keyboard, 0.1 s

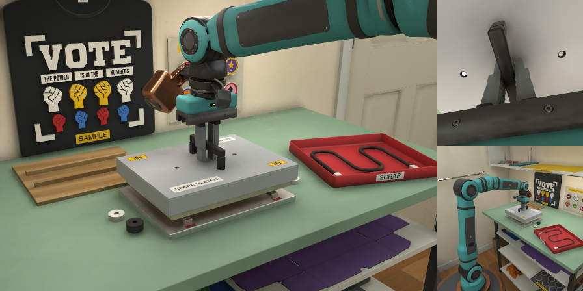R -18 338 889, 0 100 0, -83 0 -56, 14. Camera 432, 1 34 94, 100 -2 0

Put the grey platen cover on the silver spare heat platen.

> f1 x14
